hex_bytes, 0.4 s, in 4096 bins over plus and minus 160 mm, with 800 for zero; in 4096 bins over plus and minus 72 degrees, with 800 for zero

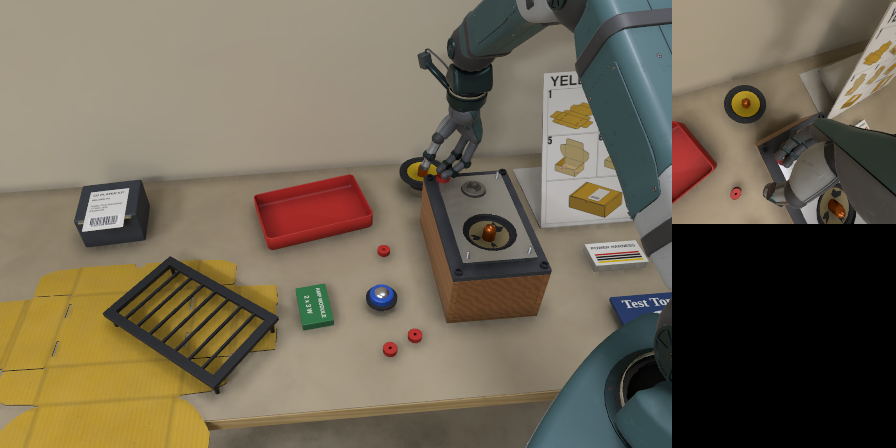R 161 668 841, -54 80 -26, 72 60 34, 33, tips 15 21 125, 23 70 125, 6 69 125. Base. Camera 839, -2 69 72, 100 3 0

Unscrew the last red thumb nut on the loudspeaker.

7478457D97FE4A638491F80080080080281E800806820802800800800
